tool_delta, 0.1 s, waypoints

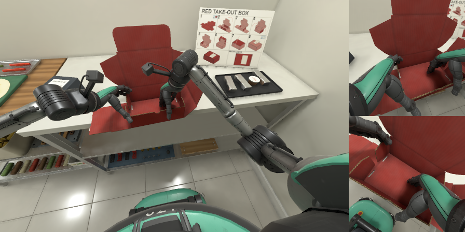R -30 387 328, -9 91 -41, -31 37 88, 96, tips 15 -9 123, 21 104 125, 4 106 125, -12 107 121, -28 105 102. L -156 348 314, 59 80 13, 24 -3 -97, 96, tips 15 33 110, 21 -126 110, 5 -127 111, -13 -128 108, -30 -122 87. Base. Head -11 46. Camera 428, 2 79 61, 100 -2 0

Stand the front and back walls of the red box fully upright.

R498502507502500500500t500502501i500502499m499505500r500500500l500500500 L497500513511500500500t500500500i500500501m497501500r502503501l499500500 B500500500 E499500
